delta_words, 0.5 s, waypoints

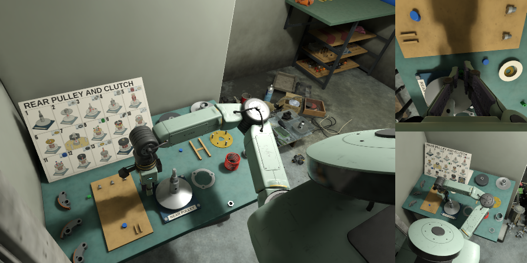R -114 801 504, -1 100 0, -37 0 93, 11. Base. Camera 1699, 5 71 71, 100 -7 0

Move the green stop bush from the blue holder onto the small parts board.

R left 55 down 3 near 26 tipaway 0 close 11 B500500500
